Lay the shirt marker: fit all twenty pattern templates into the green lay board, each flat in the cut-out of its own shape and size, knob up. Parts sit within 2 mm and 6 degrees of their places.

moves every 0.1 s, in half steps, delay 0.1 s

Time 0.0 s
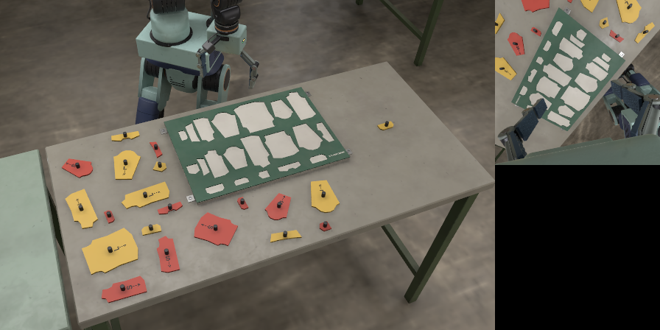C549 R488741541500600500405500533138e444638610

hold
B501499503
B504498512
B508496525
B513494538
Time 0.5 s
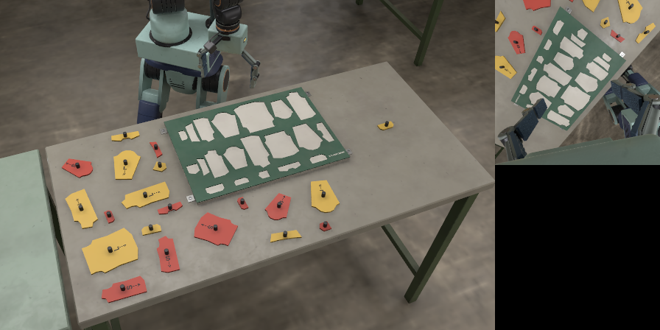C549 R490741541500600500405500530138e444638609

B517493549
B520491558
B522490565
B524490571
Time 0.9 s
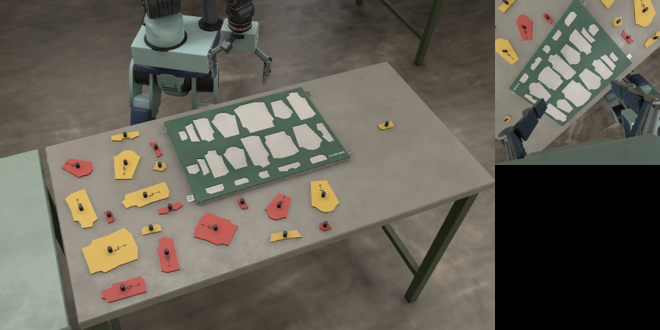C549 R498741544500600500401500515138e443638605

B525490576
B526489577
B525489576
B525489574
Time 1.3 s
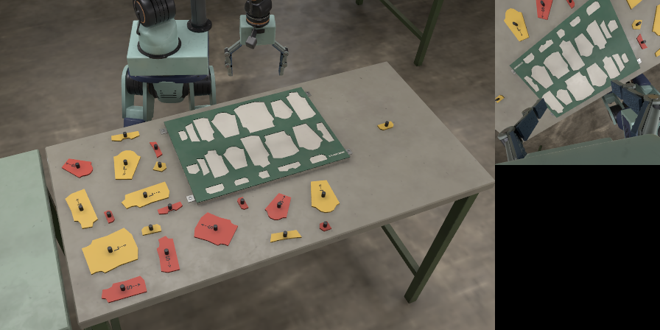C549 R510741551500600500400500492138e443638597

B523490569
B521491563
B518492553
B515493544
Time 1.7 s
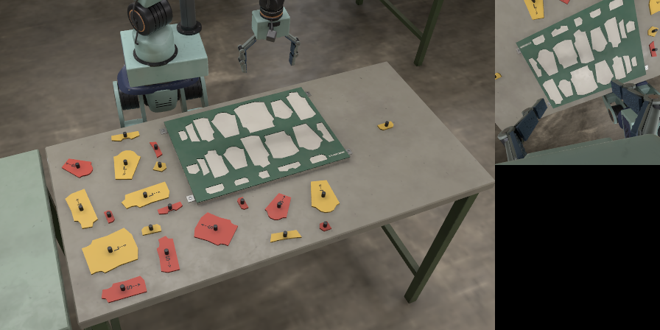C549 R519741558500600500404500473138e444638591

B511495533
B506497520
hold
hold
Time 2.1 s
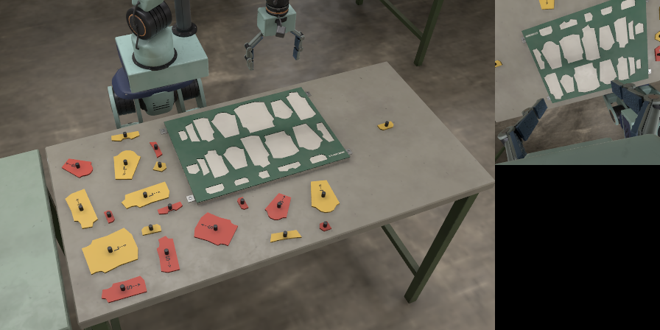C549 R523741562500600500407500464138e445638587

hold
hold
hold
R486500484500500500460
R470500462500498500460
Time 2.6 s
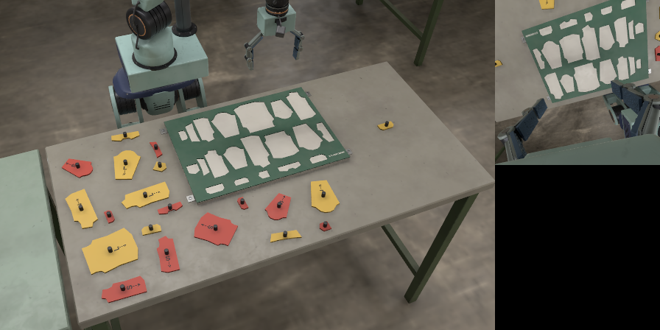C549 R523741562500600500406500465138e445638587

R448500436500498500460
R432502416500498500460
R421504402500498500460
R418508397500498500460
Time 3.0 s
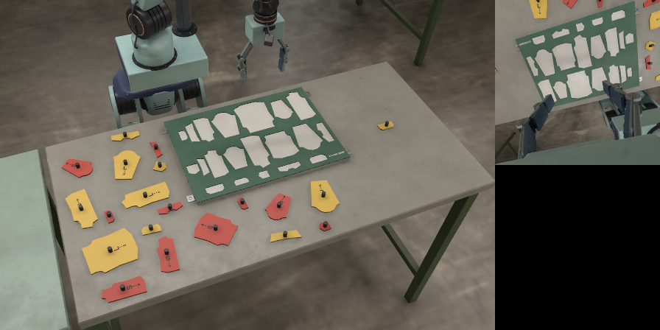C549 R512741550500600500407500463104e440638588

R417512396498498501460
R420516399499496503460
R420522399499496503470
R420526397
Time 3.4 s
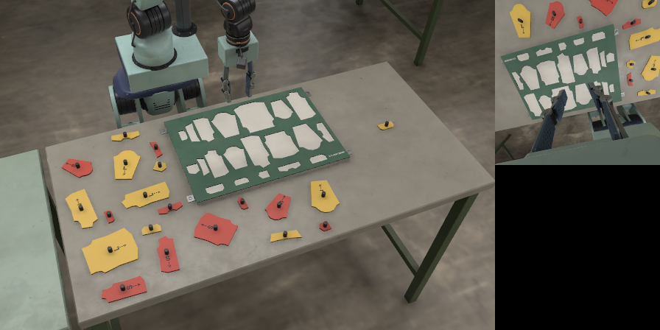C549 R494743528500600500408500461046e438638585

R419532401498498501500
R419536401
R423544402498498501500
R425550406498496501500
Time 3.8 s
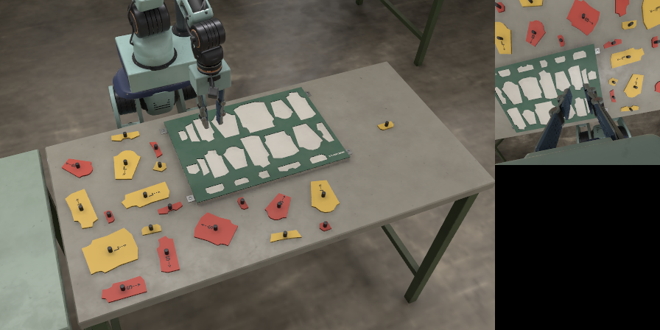C549 R476750506500600500409500460030e438640575

R427560407
R431566412498498501500
R436580419
R443588427496498501500
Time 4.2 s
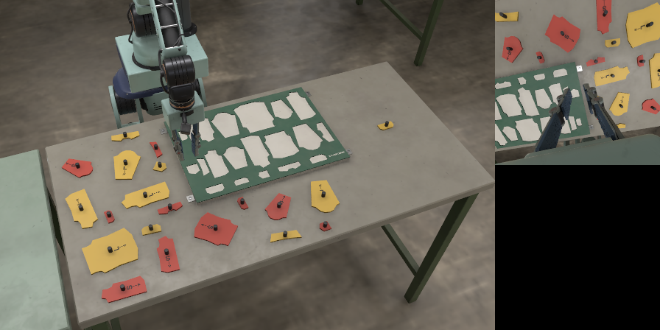C549 R460762487500600500409500458030e439646558

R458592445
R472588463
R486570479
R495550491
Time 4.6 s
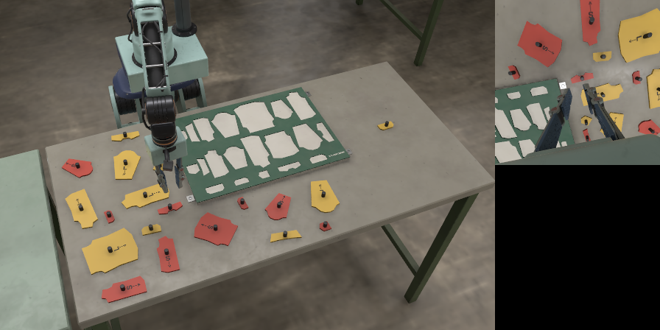C549 R449781475500600500410499457030e439656542

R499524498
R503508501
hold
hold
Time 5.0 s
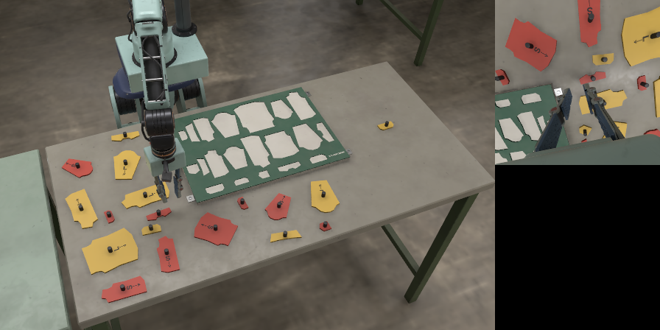C549 R449788473499600499410499457030e439659538

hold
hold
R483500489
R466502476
